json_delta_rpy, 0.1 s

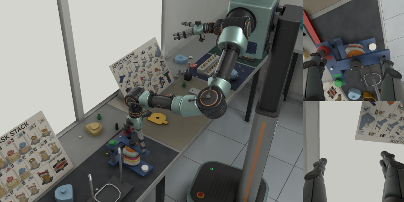R 468 -249 1135, 97 4 -24, -7 99 -12, 126, tips 0 -75 146, 12 74 147, -12 74 147. L 382 506 947, 6 -2 -100, -84 54 -6, 126, tips 0 76 146, 12 -78 145, -12 -74 146. Base. Camera -175 1540 2019, 34 -73 -59, -91 -42 0

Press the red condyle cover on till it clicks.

{"left": {"position": {"x": 0.3, "y": -0.6, "z": 3.4}, "rotation": {"roll": -0.2, "pitch": -0.2, "yaw": -0.1}, "grip": 0.95, "thumb": {"thumb_x": 0.0, "thumb_y": -1.3, "thumb_z": -0.8}}}
